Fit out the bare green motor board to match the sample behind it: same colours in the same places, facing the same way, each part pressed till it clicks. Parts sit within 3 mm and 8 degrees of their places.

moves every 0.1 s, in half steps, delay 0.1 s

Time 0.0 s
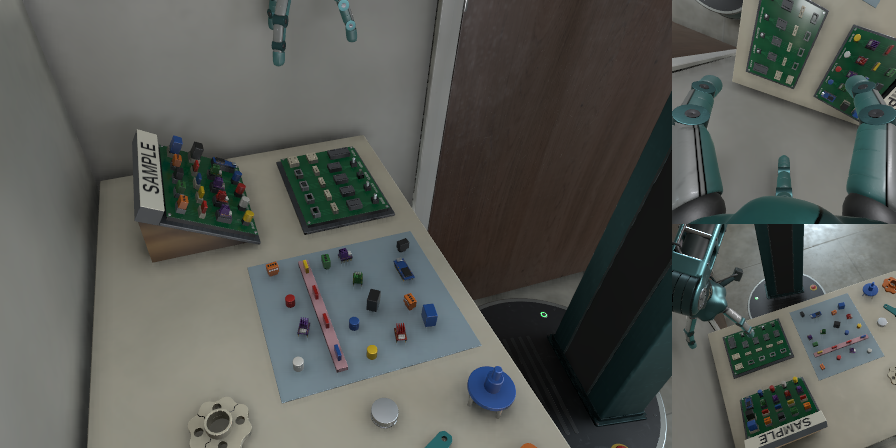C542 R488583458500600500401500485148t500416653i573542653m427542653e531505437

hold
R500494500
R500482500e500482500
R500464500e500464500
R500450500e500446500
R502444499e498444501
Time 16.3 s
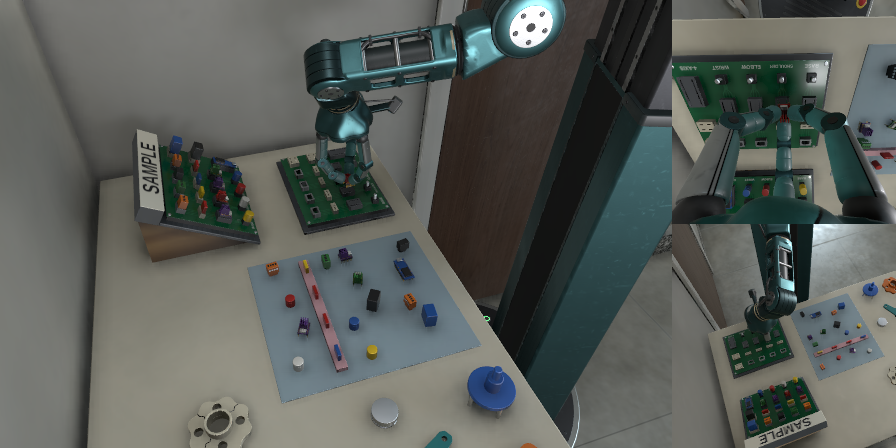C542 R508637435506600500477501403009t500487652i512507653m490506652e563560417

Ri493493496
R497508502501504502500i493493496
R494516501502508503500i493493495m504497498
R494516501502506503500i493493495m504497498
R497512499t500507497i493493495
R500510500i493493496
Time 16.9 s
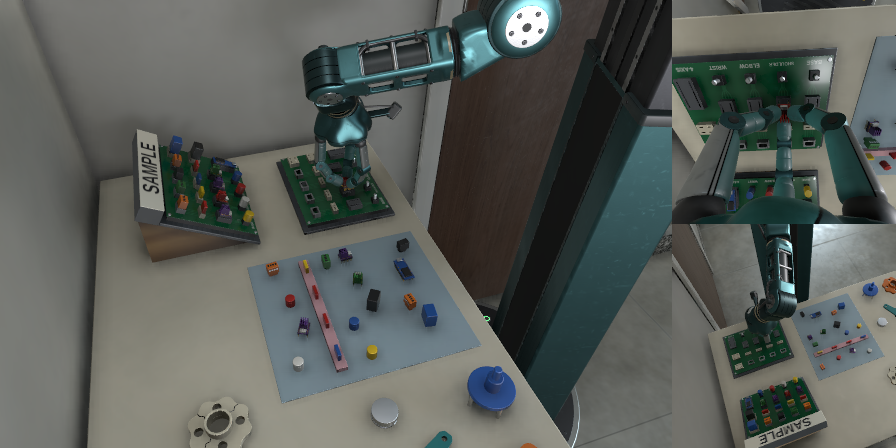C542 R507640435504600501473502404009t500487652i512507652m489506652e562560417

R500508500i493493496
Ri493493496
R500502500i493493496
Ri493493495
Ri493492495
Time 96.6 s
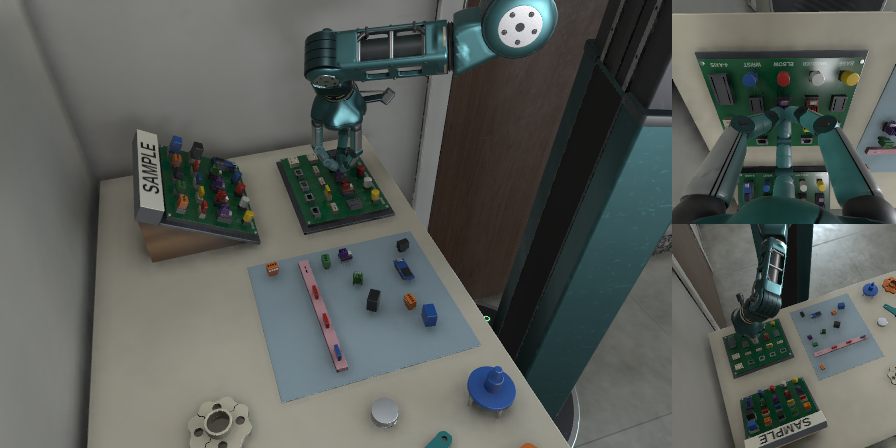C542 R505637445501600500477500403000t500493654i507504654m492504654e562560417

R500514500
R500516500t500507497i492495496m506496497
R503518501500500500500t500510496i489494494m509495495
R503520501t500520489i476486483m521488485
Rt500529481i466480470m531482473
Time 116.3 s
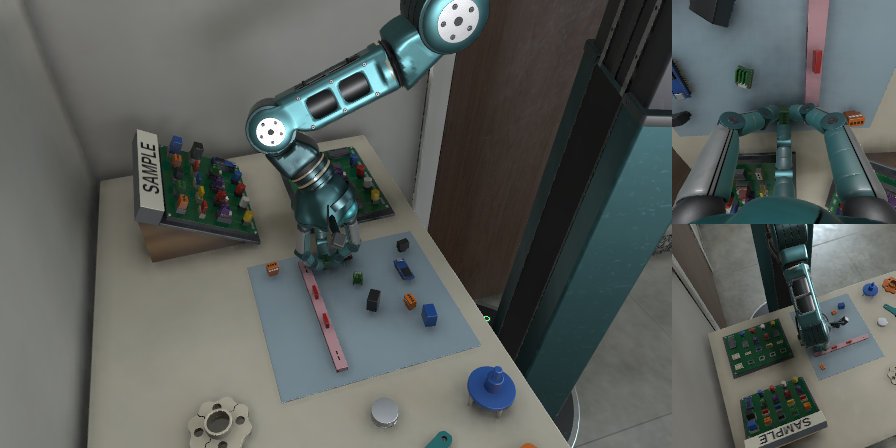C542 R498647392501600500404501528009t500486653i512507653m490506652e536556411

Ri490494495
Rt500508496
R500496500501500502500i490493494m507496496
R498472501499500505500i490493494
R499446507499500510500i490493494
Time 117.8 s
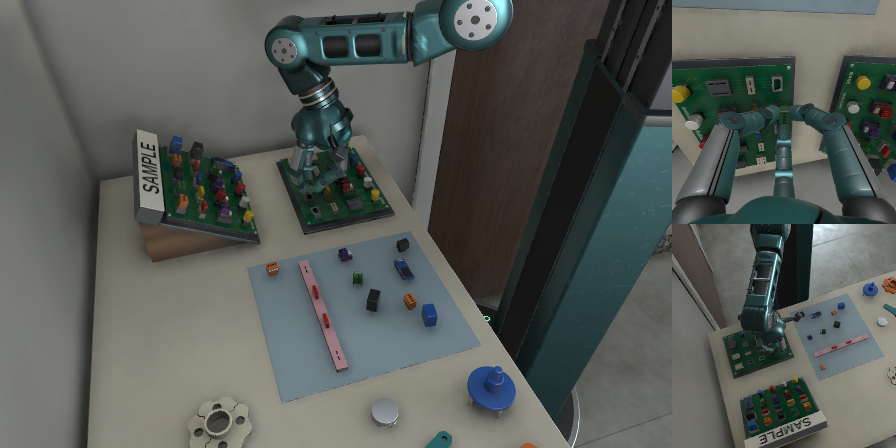C542 R491636430486599496403487521009t500486653i512507653m491505652e543558422

R498512508498500480500i488491493
R500506500499500489500i488491493
Ri489491493
R500500500i489490493
Ri489490493
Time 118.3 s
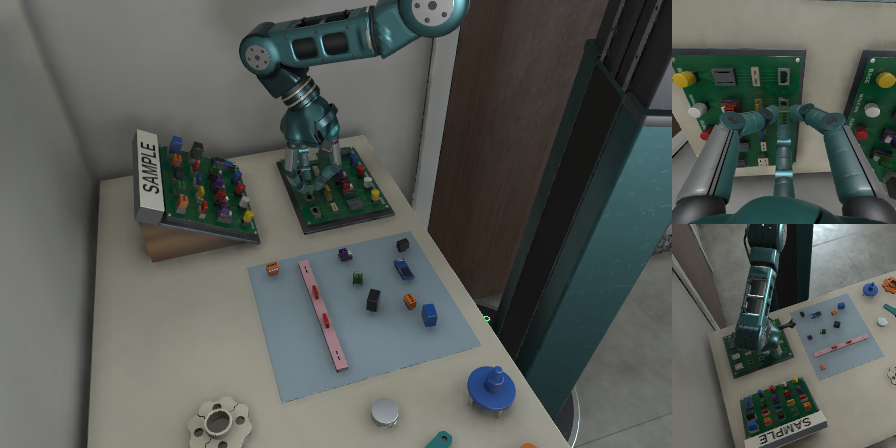C542 R491638431496600495402497521009t500487652i512507653m491505652e536556423

Ri489490493
Ri489490493
Ri489490493
R500504500501502497500i489490493
R499510498500504491500i489490493
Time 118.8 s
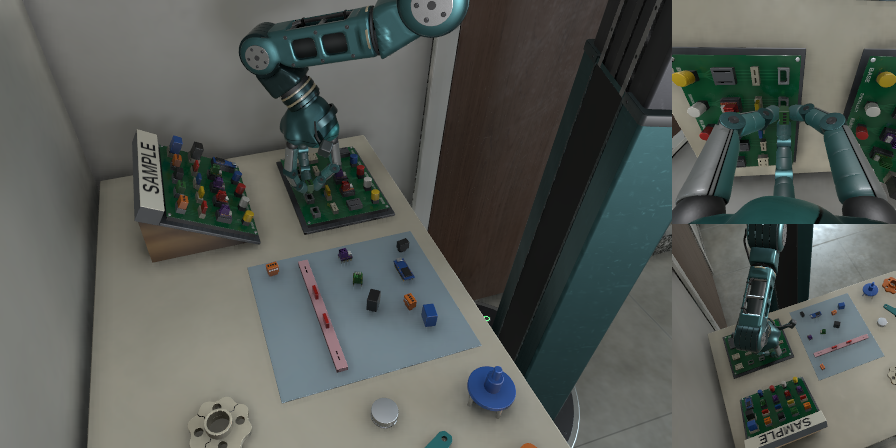C542 R491639431496600495402497521009t500487652i512507653m491505652e535555424

R497514499500504491500i489490492m508495495
R496512500499502494500i489490492m508495495
R500510500i489490492m508495495
R500510500i489490493
R502508499i489490493
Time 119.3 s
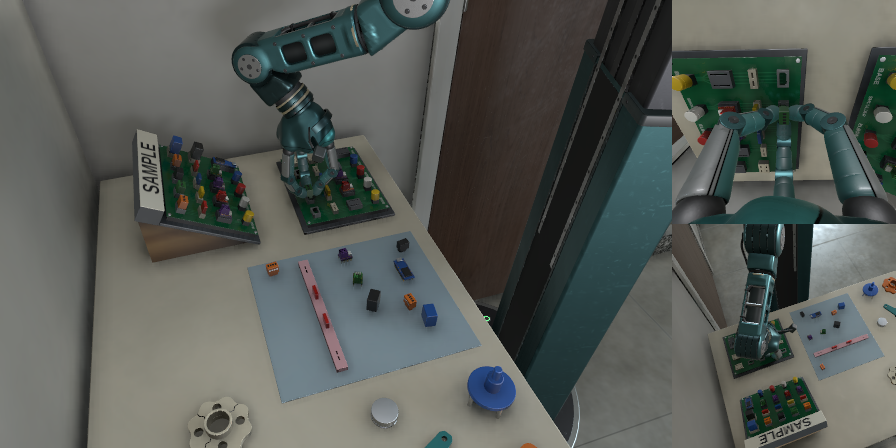C542 R490642431501600495403502523009t500487652i512507653m491505652e529553425

Ri489490493
Ri489490493
R500500500i489490493
Ri489490493
R500502500i489490493m507495496
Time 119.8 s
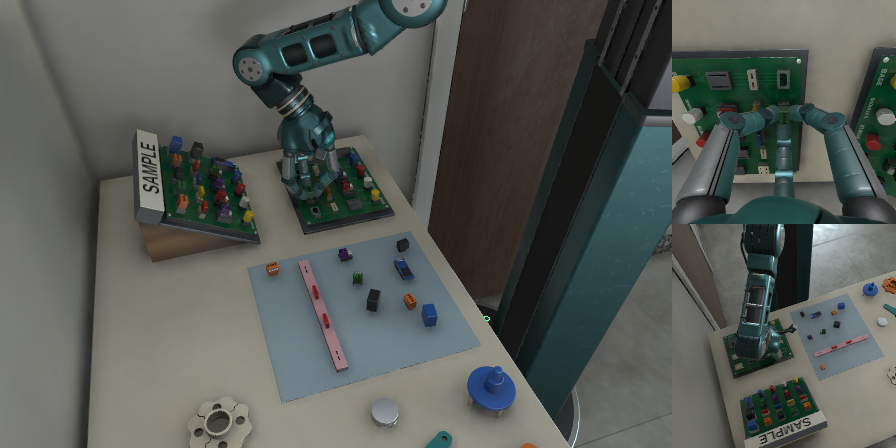C542 R490642431501600495403502523009t500487652i512507653m491505652e529553425

R500504500t501510495i489490493
R500504500t501510495i489490493
Rt501510495i489490493
Rt501510495i489490493
Rt501510495i489489493
Rt501510495i489489493
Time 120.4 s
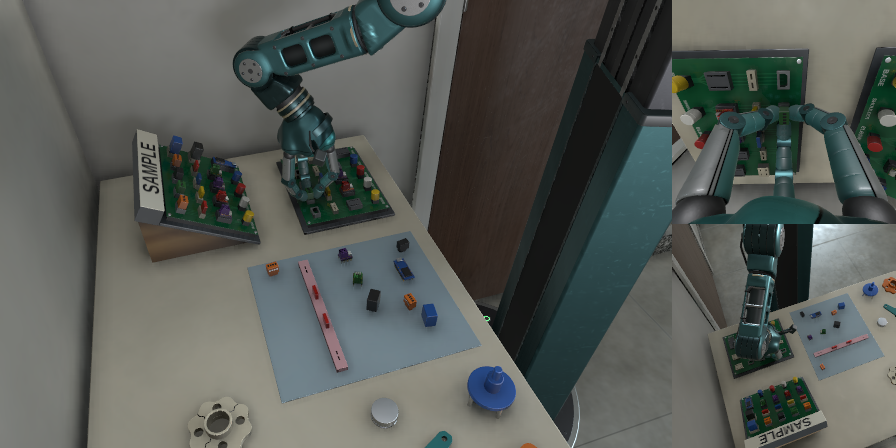C542 R490643431501600495403502523009t500487652i512507653m491505652e529553425

Rt500505498i494495497m504498498
Rt500499500i499500500m501500500
Ri501500500m499500500
Rt500499500i501501500m499501500
Rt500498499i502501499m498501499
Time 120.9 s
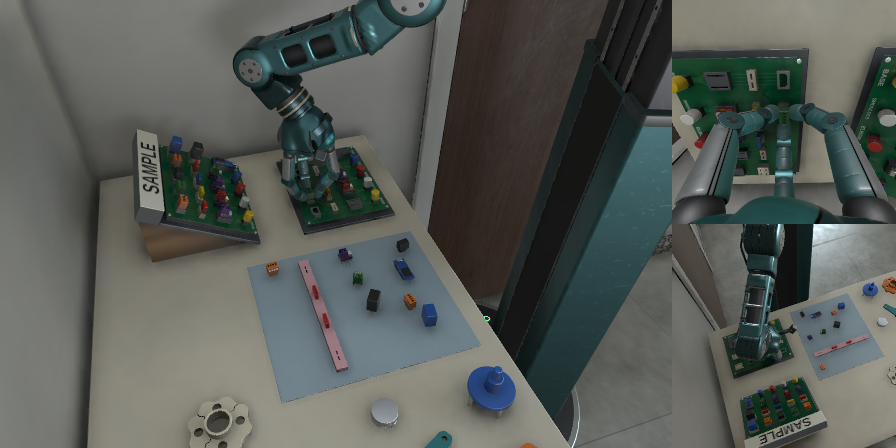C542 R490643431501600495403502523012t500485653i513508653m490506652e529553425

Rt500497499i502501499m497502499
Rt500496500i504502499m497502500
Rt500498500i502501500m496502500
Rm497502501
hold
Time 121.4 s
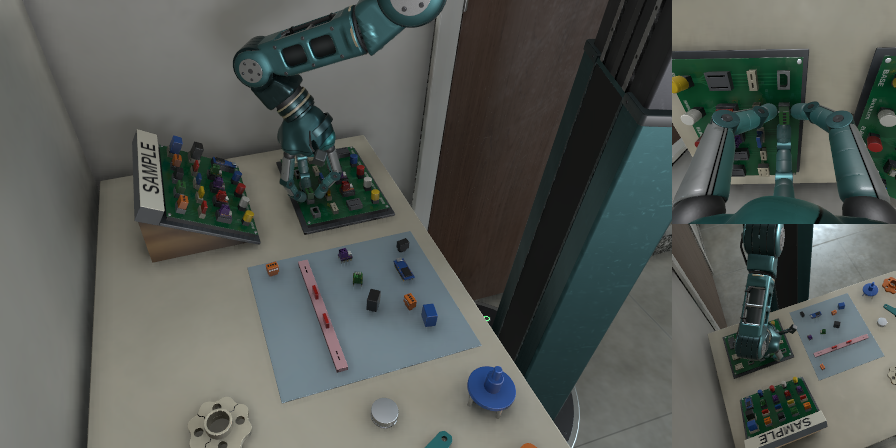C542 R490643431501600495403502523020t500481652i517510652m486508652e529553425

R500494500
R499484498
R499478498502500503500t500504500i495497500m504498500
R501478497502500508500
R503484498503500510500t500504500i495497500m504497500
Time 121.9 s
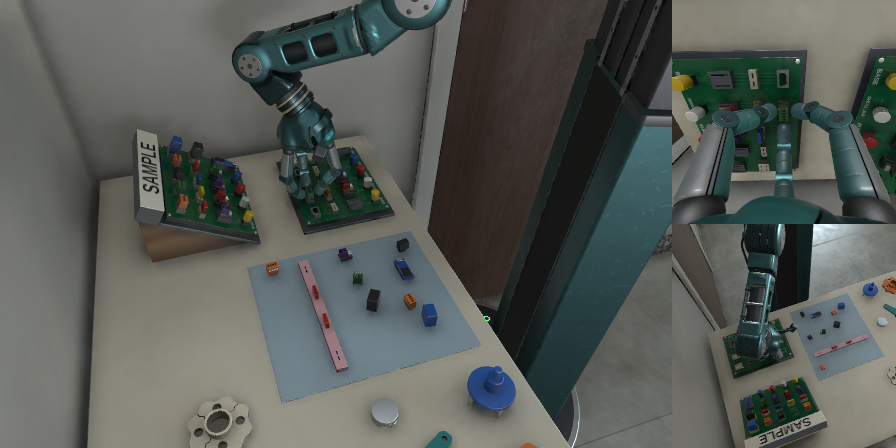C542 R490640431499600495403500523017t500483652i515508653m486508653e533555424

R503490498503500505500t500504501i495497500m504497500
R501496497504500502500t500504500i495497500m504497500
R499500498504500500500t500505500i495497500m505497500
R501502497504500500500t500505500i495497500m505497500
R501500497504500500500t500505500i496498500m505497500
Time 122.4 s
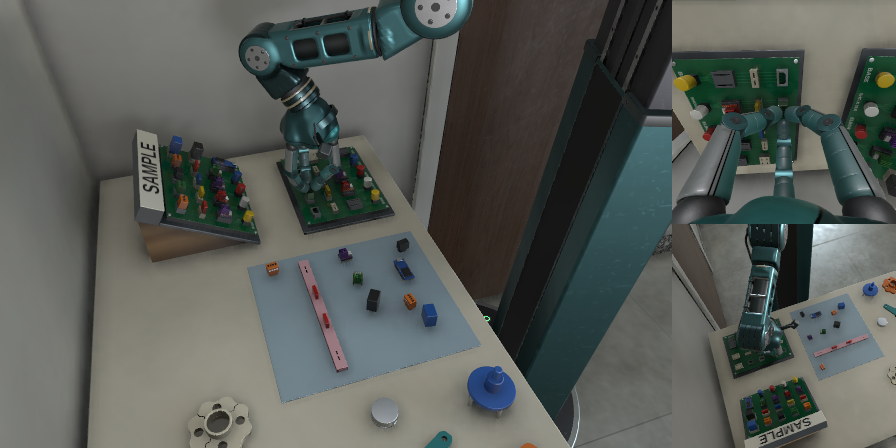C542 R491638430496600499403496523002t500490652i508504653m492505653e536556422

R501504497503500498500t500505500
R499508498501500493500t500505498i493496496m507496496
R497512499500500491500t500505497i492495495m508496495
R498518501i493496496m507496496
R501520502t500510495i487493493m513493493
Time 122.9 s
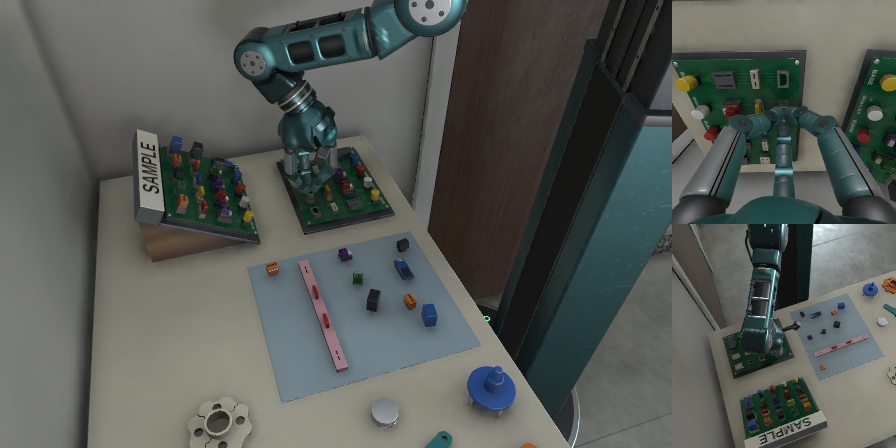C542 R490639430500600500403500523000t500492653i506504653m494504653e532554423

R503520501t500520489i475486482m525486482
R503522501t500528480i465480468m535480468
Rt500528480i465480467
Ri465480468
R503520501
hold
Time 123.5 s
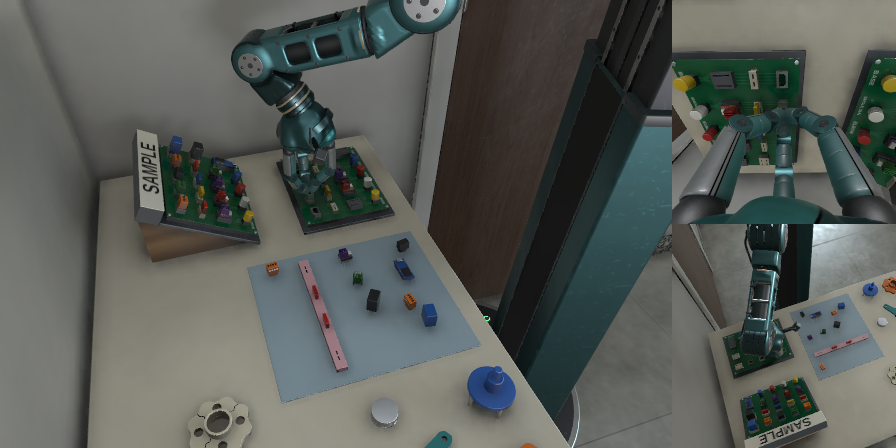C542 R490639430500600500403500523000t500494652i505503652m495503652e532554423

R504512495501502506500t500524484i469482473m531482473
R507496489505502520500t500510492i484491487m516491487
R512480477506502531500t500493499i504502498m496502498
R522474450502504531500t500487500i512507500m488507500
R533480421496506525500i511506501m489506501
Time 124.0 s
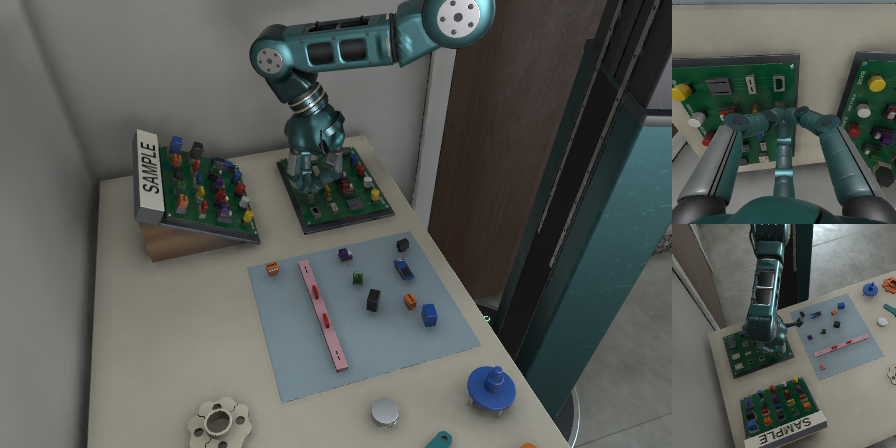C542 R492636425483598503405482524005t500488651i509505651m491505651e549559419

R543492406493506511500
R545498405492502498500
R548500406493496488500
R552500406495492482500
R559500409496490481500
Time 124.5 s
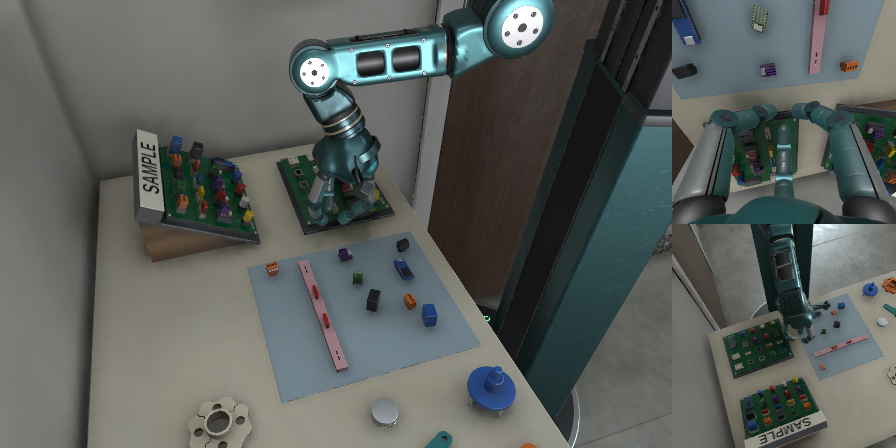C542 R504635401484599499404485525022t500481652i517510653m483510653e560560417

R565500412497490483500
R571500418498488485500
R575500421501486486500
R573502426503486489500
R570502433501486490500
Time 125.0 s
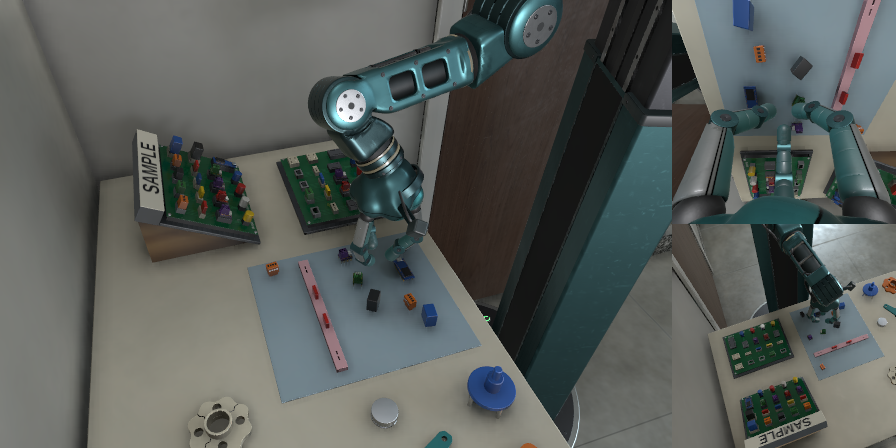C542 R522635380496600500401496515022t500481652i517510653m483510653e561560417

R557508447501490493500
R543514462501494493500
R523516480500496496500
R507510492
R499506498
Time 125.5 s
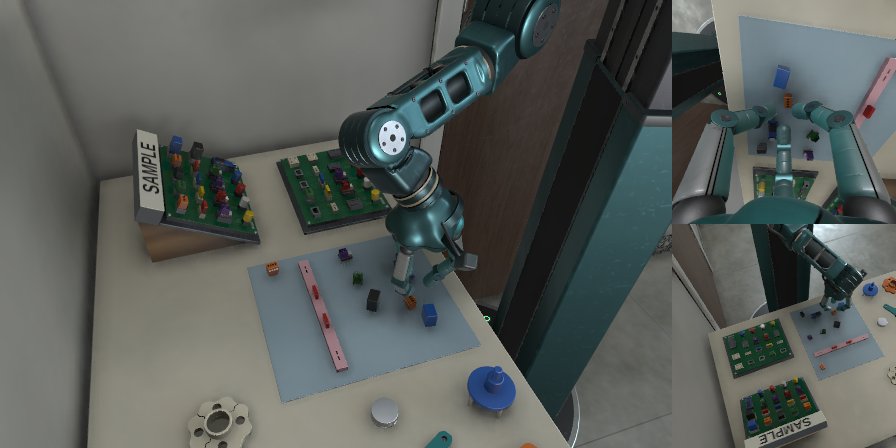C542 R531638372500600500400500509022t500481652i517510653m483510653e560560416

hold
hold
hold
R497516495
R494530490
R493536492
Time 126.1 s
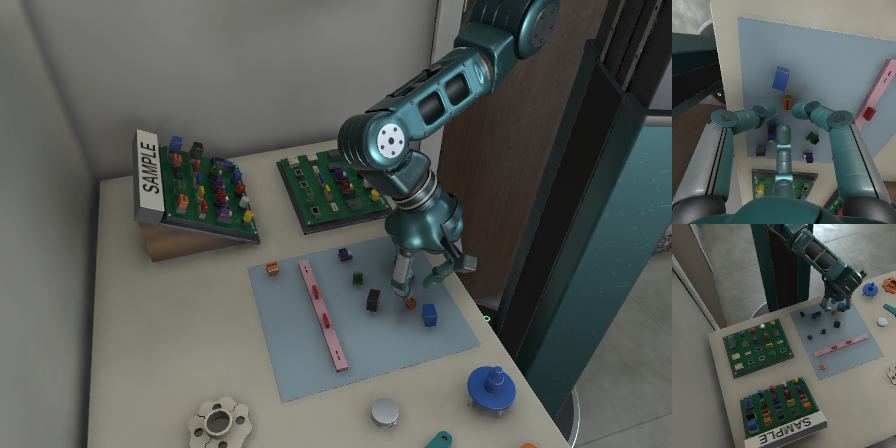C542 R531640371500600500400500509022t500481652i517510653m483510653e559560414

R495530496
R500524500
R500520500
R500512500
hold
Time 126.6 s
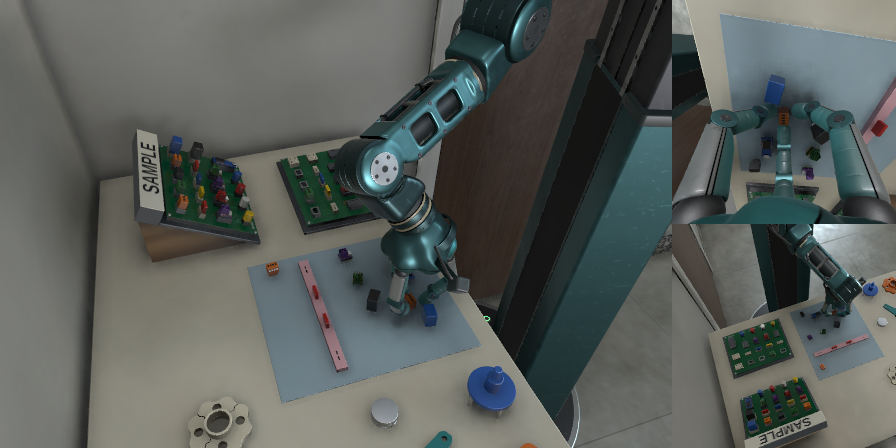C542 R530647370500600500400500509022t500481652i517510653m483510653e556560412

hold
Rt500502500i497499500m503499500
Rt500504500i495497500m504497500
hold
Rt500504501i495497500m505497500
Rt500504501i495497500m505497500
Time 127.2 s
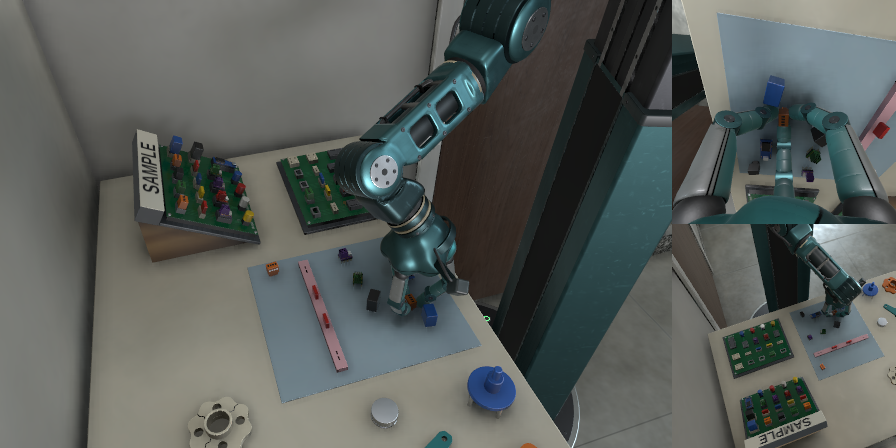C542 R530647370500600500400500509014t500484653i513507653m486508653e556560412

Rt500501499i496498498m503498498
Rt500504496i493496495m507496495
Rt500508495i489494493m511494493
hold
Ri491495495m508495495
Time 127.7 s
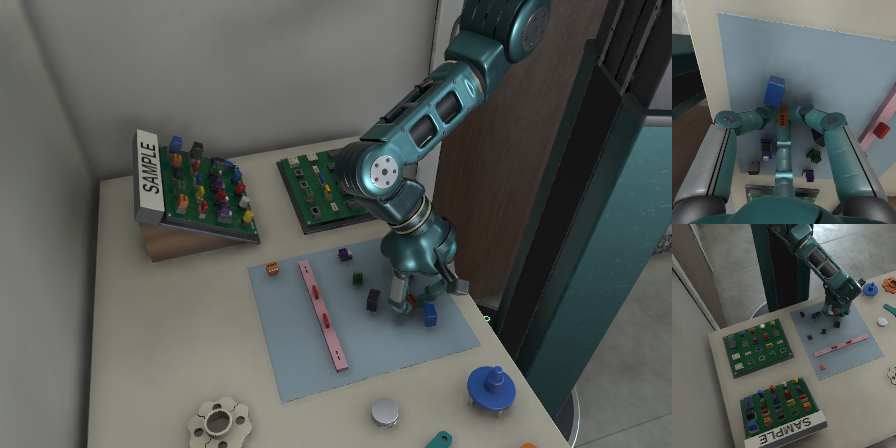C542 R530647370500600500400500509010t500485652i511506652m489506652e556560412

hold
Rm508495496
Rt500508496i491494495m507495496
R500494500498500501500
R500466500492500507500
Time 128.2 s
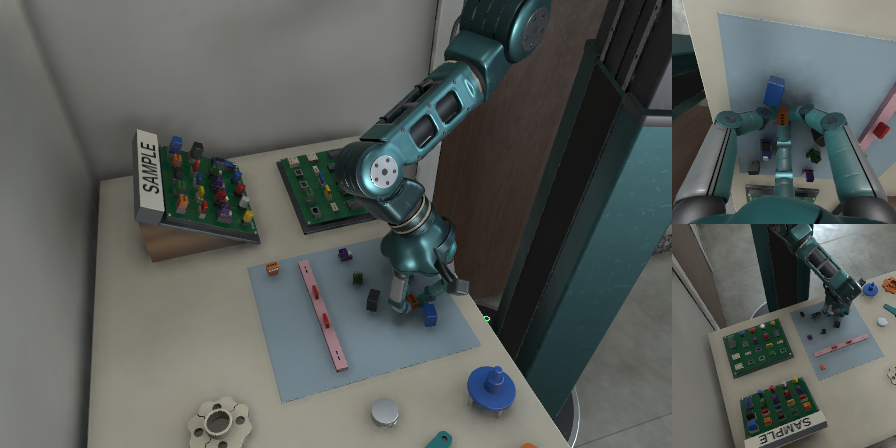C542 R530647370500600500400500509010t500485652i511506652m489506651e556560412

R500438504485496511500
R488438516484472516500
R475460528490446519500i491493495m507495496
R464482534498430522500i492493495m507495496
R460494534505426520500i492493494m506495496
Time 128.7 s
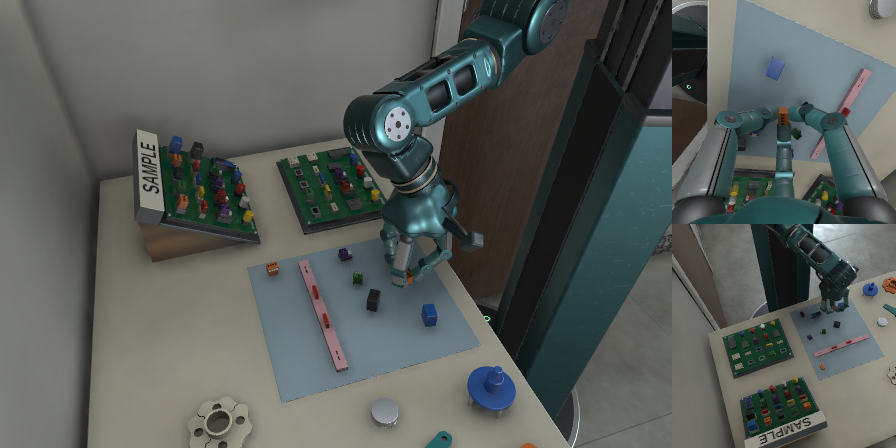C542 R526635375489599488403486479010t500485652i511506652m489506651e564560419

R458500535511426519500i492493494m506495496
R457500538514426517500i492493495m506495496
R459500542518426515500i492493495m506495496
R460500543521426513500i492493495m506495497
R460500543522426510500i492492495m506495497
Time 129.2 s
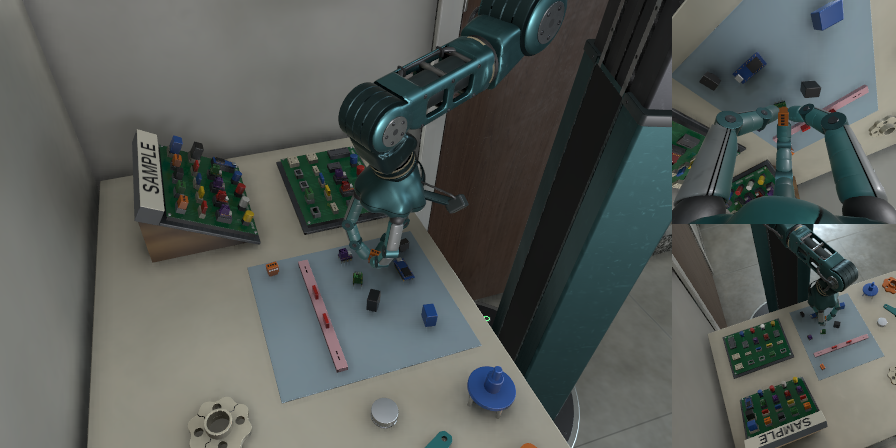C542 R515635385483598489439481423010t500485652i511506651m489506651e563560418

R460500543525426507500i492492495m506495497
R461500545525426504500i492492495m506495496
R464500546524426502500t500508496i492492495m506495496
R468500548522424499500i492492495m506494496
R469502547520424498500i492492495m506495497
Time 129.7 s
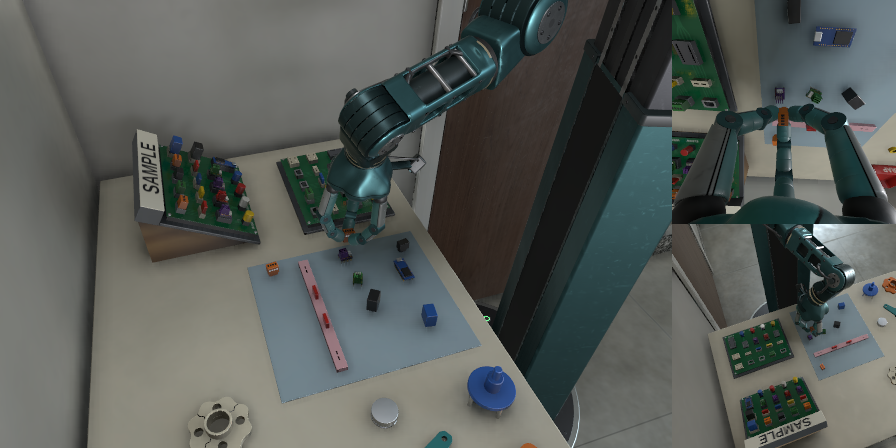C542 R506635396485599497499497400010t500485652i511506652m489506651e564560419

R471500546518424495500i492492495m505495497
R473500545518426495500i492492495m505495497
R476500546515424494500i492492495m506495497
R476500546514424492500t500509496i492492495m506495497
R477500545511424491500i492492495m505495497
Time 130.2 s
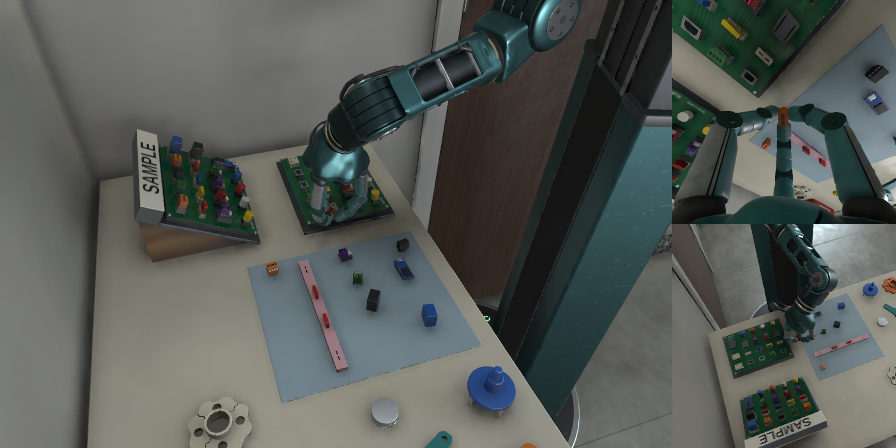C542 R499635408492600503561507421010t500485652i511506652m489506652e571560422

R480500541508424491500i492492495m505495497
R483502539507426492500i492492495m505495497
R481502536505430493500i492491495m505495496
R486510529504446495500i492491495m505495496
R489516520503462498500i493491495m505495497
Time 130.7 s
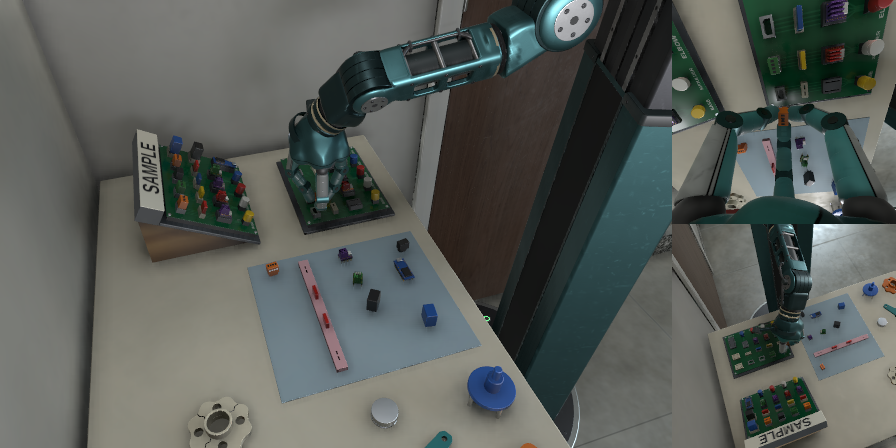C542 R495636417498600505595504470010t500485652i511506652m489506651e575559419

R495514512502480499500i493491495m505495497
R498508504t500507497i496493497m501497500
Ri496493497m501497499
Ri496493497m502497499
Ri496493497m502496499
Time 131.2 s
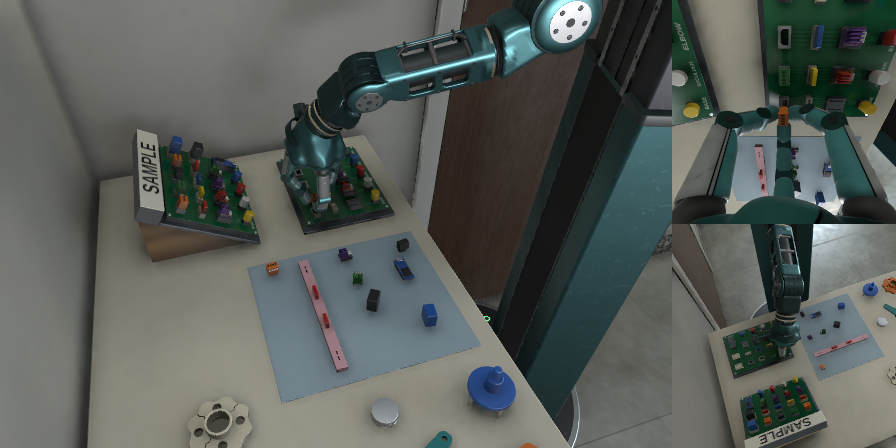C542 R494638419498600506598503479011t500485652i511507652m489507652e574559419

Ri496493497m502496499
R501500502i496493497m502496499
R500508504497500499500t500507496i495493497m502496498
R499514507i495493497m502496498
R499516505497500499500i495493496m502496498
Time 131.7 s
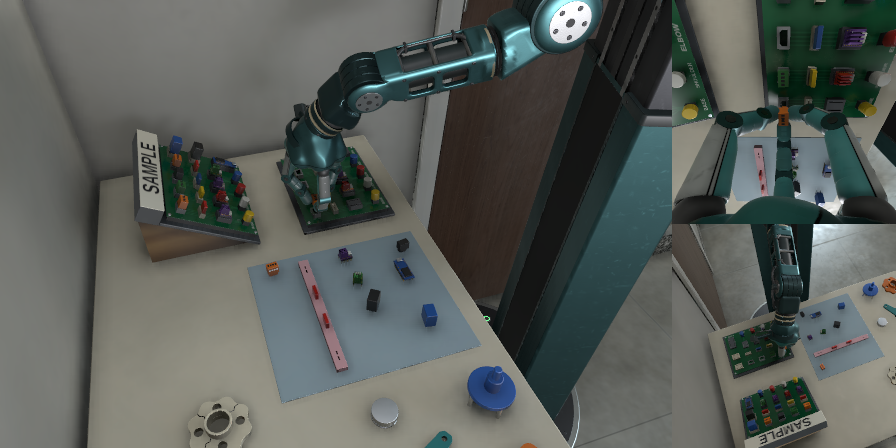C542 R494640419498600505598503479010t500485651i512507652m489506652e574559418

R499512503i495493497m502496499
R498510501i495493497m502496499
R500508500i495493497m502496499
R500506500i495493496m502496498
Ri495493496m502496498
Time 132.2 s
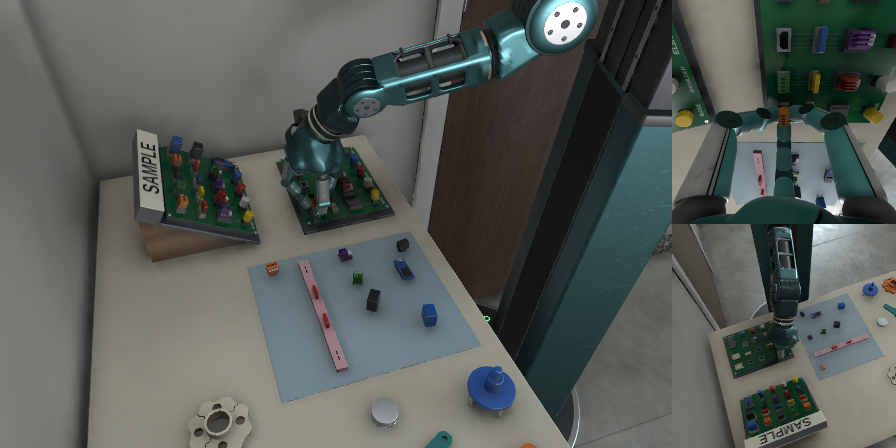C542 R494642420498600504598503479010t500486651i511507652m489507652e573559418

Rt500508496i494492495m504495497
Rt500509496i493492495m505494497
R502502499i492491495m505494497
R502496499i492491495m505494497
R502490499t500508496i493491495m504494497
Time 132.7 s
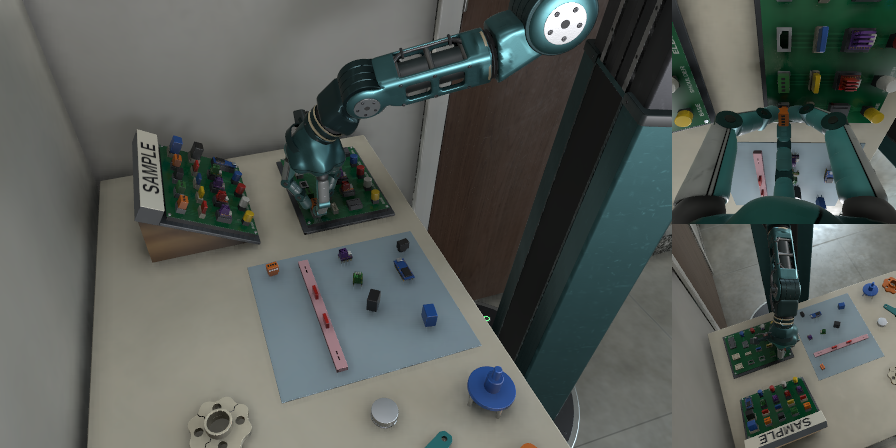C542 R494642420498600504598503479010t500486651i511507652m489506652e573559418

R500490500t500508497i494492496m503496498
Rt500506497i495493497m501497499
R500502500t500507497i495493497m501497499
R500506500i495493497m501496499
R500508500i495493497m501496499
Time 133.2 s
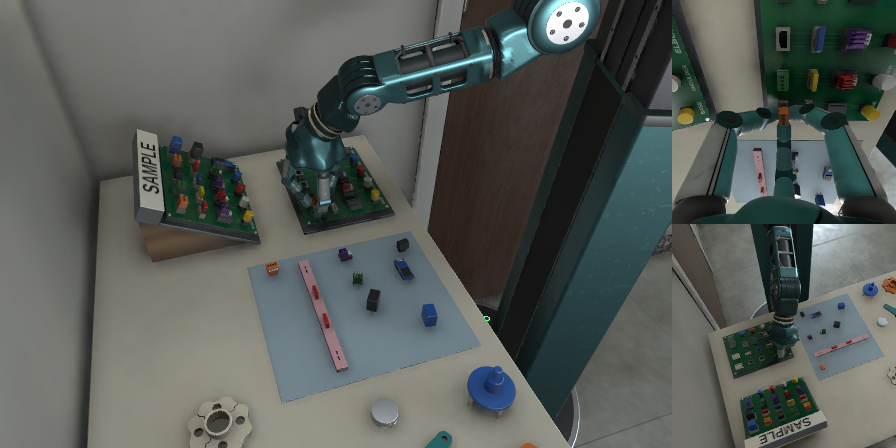C542 R494641420498600504598503479011t500485651i512507652m489507652e574559418

R500508500i495493497m501496499
R500506500i495493497m501496499
Ri495493496m502496499
Ri495493496m502496499
Ri495493496m502496498
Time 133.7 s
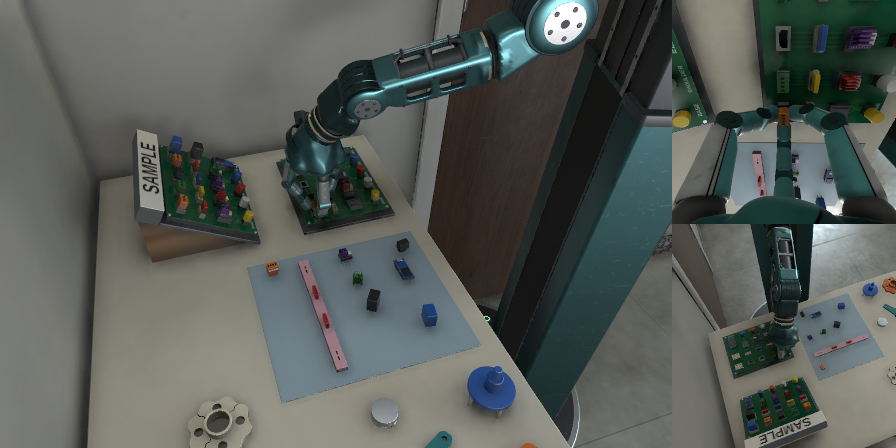C542 R494642420498600504598503479011t500485651i512507652m489507652e573559418

Ri495493496m501496498
R500502500i495493496m501496498
R500504500i495493497m501496499
R500504500i495493497m501496499
Ri495493497m501496499
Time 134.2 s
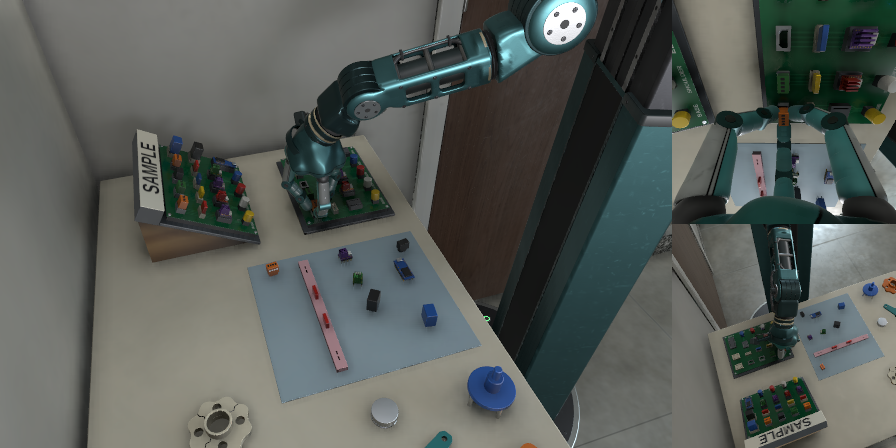C542 R494643420498600504598503479011t500485651i512507652m489507652e573559418

Ri495493496m501496499
Ri495493496m501496499
Rt500505498i496495497m501497499
Rt500502499i499498499m500499499
Rt500499500i501500500m499500500
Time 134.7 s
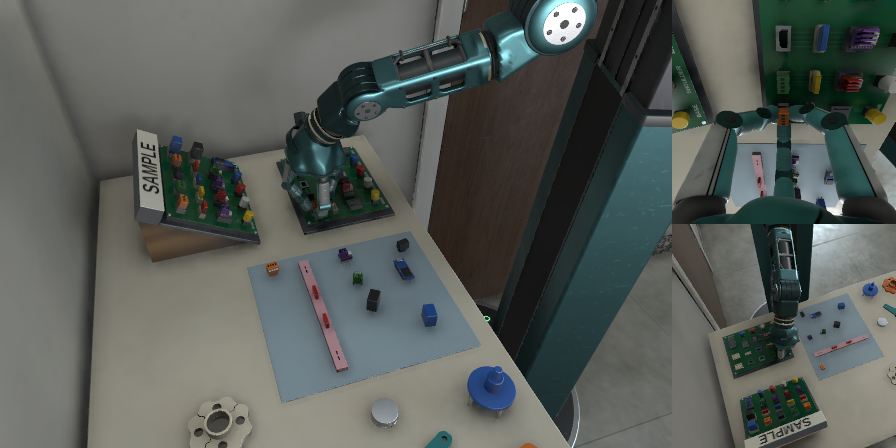C542 R494643420498600504598503479011t500485652i512507652m488507652e573559418

Rt500499500i501501500m499501500
Rt500498500i502501500m498501500
Rm498501500
Rm498501500
Ri502501500m498501500
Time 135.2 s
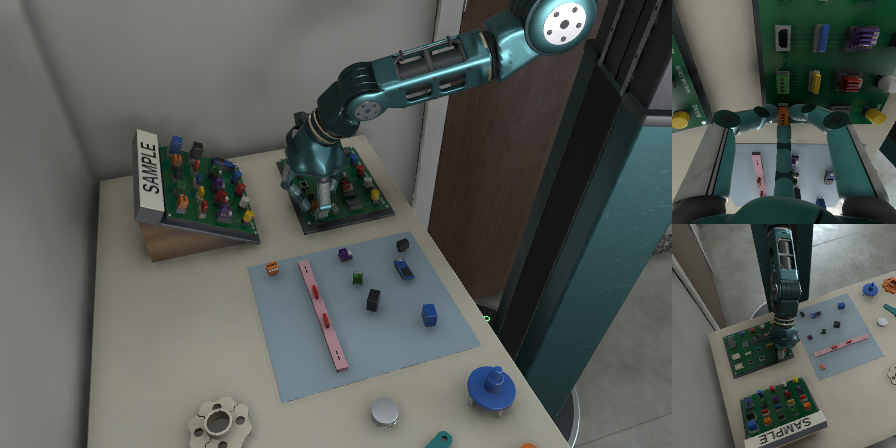C542 R494643420498600504598503479016t500482652i514508652m486508652e573559418

R500498500i502501500m498501500
R500490500t500499500i502501500
R499480498t500501501i498499500m501499501
R499476498t500504501i496498500m503498501
R498478501
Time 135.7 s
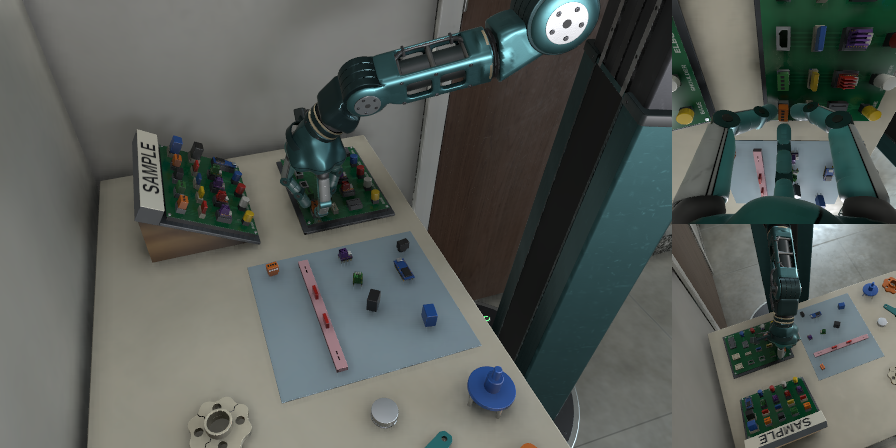C542 R494640419498600504598503479016t500483653i514508652m486508653e574559418

R499488503499498498500t500505500i496498500m505497500
R499496503497500499500t500506500i496498500m505497500
R499500503496500498500t500506500i496498500m505497500
R499500503496500498500t500506500i496497500m505497500
R498500504496500498500t500505500i496497500m505497500
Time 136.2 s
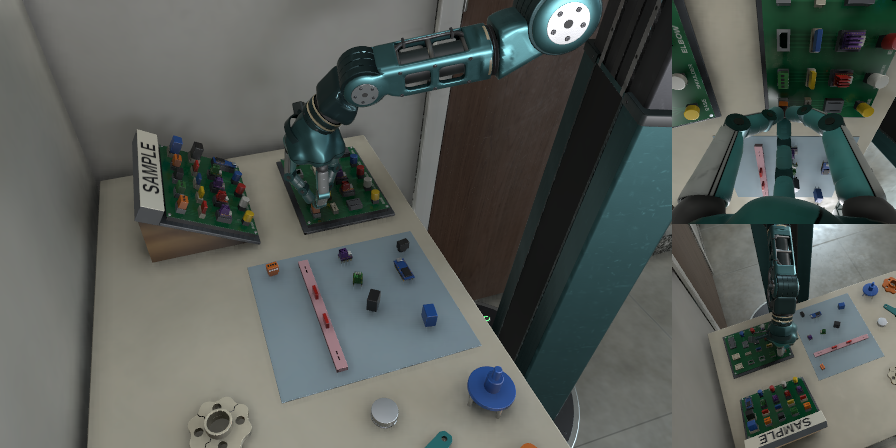C542 R494638420500600502598501479002t500492653i509505653m492505653e574559418

R499500503497500499500i495497500
R498504501497500499500t500505498i496498498m505497497
R500510500t500506497i494497497m507496496
R500514500i495497497
R501518502t500516491i482489488m520489487
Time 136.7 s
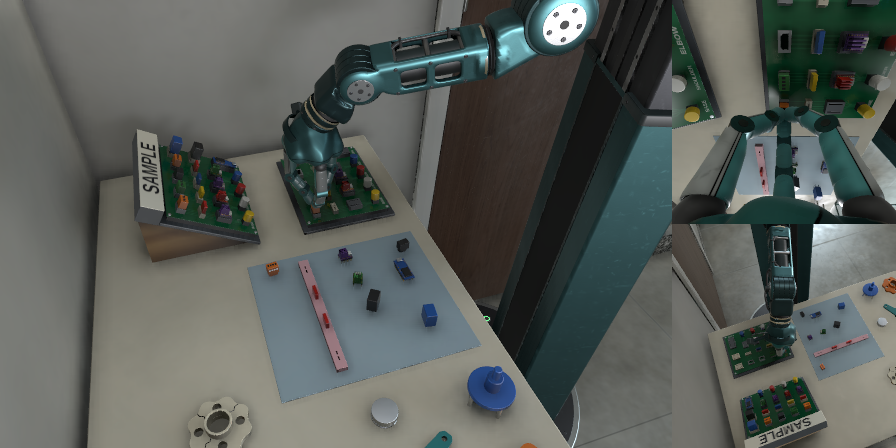C542 R494639420500600500598500479000t500493653i507504653m493504653e573559417

R501520502t500525484i471483476m531482475
R501522502t500530479i466480468m536479467
hold
Rm535480468
Ri467481469
hold
R503516498t500528480i467481470m534480469
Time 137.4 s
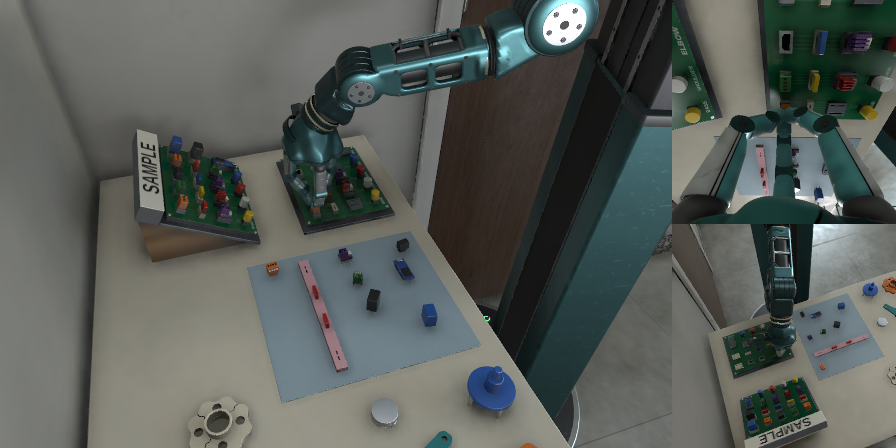C542 R493639420499600500598501479000t500495653i506503652m494503652e573559417

R508494486501504497500t500519487i476486480m525485479
R514472464499512498500t500501495i495497493m506497493
R521468433500520500500t500488499i509505499m491505499
R533480405500526500500t500488500i510506500m489506500
R543492393500528500500t500490502i509505502
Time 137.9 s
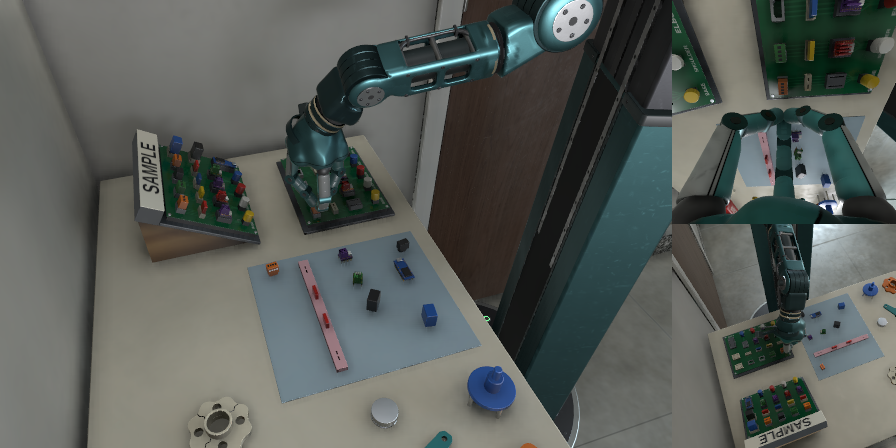C542 R498635408500600500595500468010t500485651i511506651m489506651e575559421

R544496392500528500500
R547500397499526498500
R548504406499524498500
R539510427497520499500
R530516451499514498500
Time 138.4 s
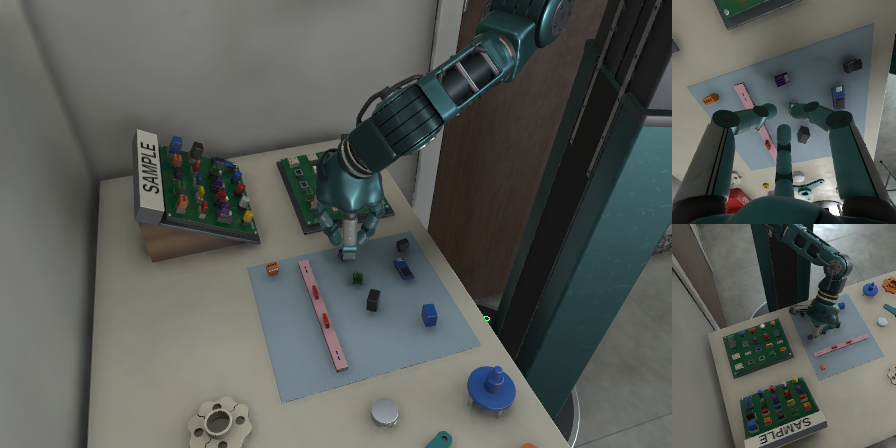C542 R509635384499600501585502448021t500481653i516509652m483510652e567560422

R518516476498508497500
R506510490
R502506499
hold
hold
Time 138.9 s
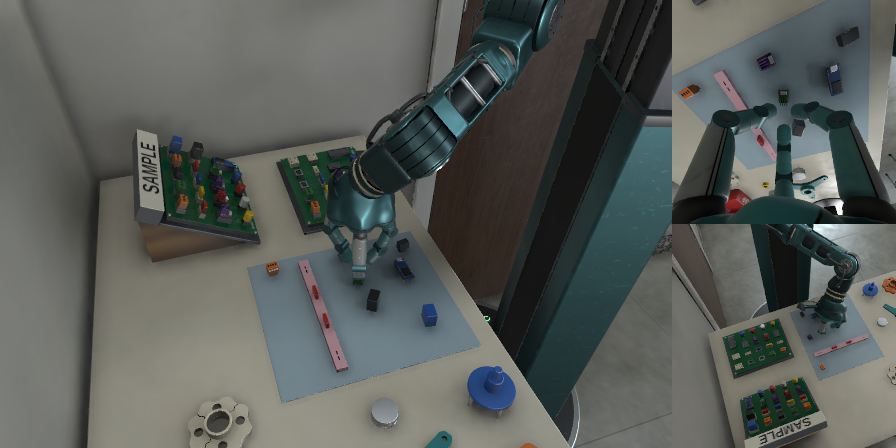C542 R511637381500600500583500445021t500481653i516509652m483510652e565560421

hold
R500516504
R499530510
R498536508
R499530503
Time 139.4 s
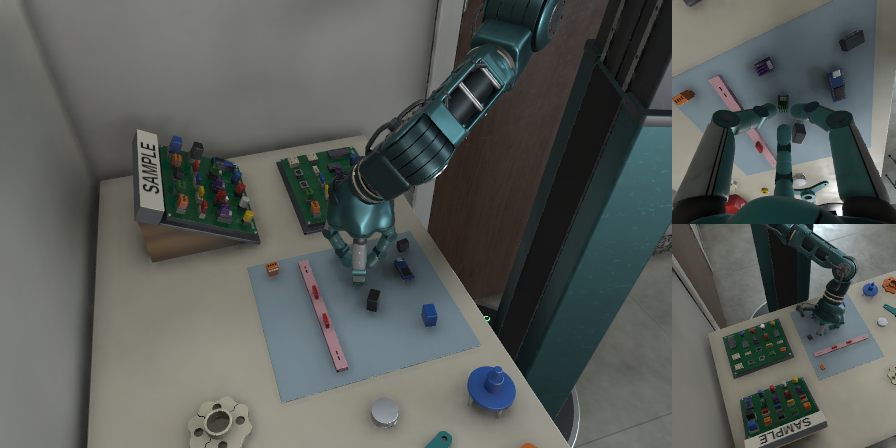C542 R511642382500600500584500445021t500481653i516509652m483510652e565560420

R500526500
R500520500
R500512500
hold
R500500500
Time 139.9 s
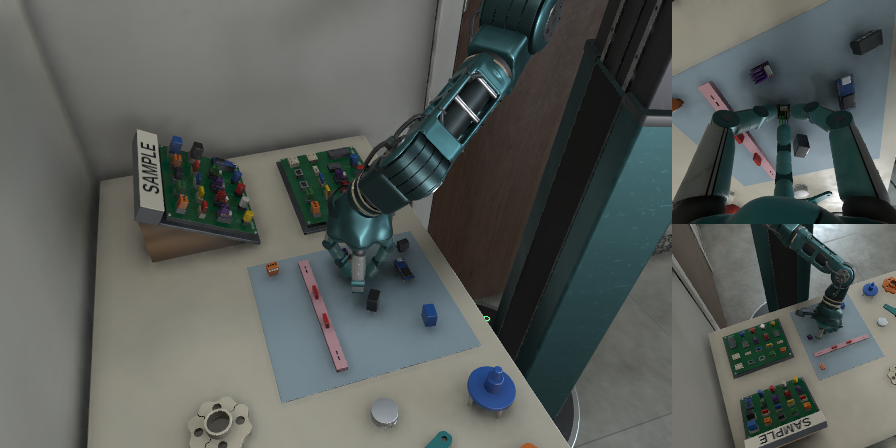C542 R511646382500600500584500445021t500481653i516509652m483510652e563560419

Rt500503500i498499500m502499500
Rt500505500i496498500m504498500
Rt500505500
Rt500505500i496498500m504498500
Ri498499500m504498500
Rt500500499i501500500m504498500
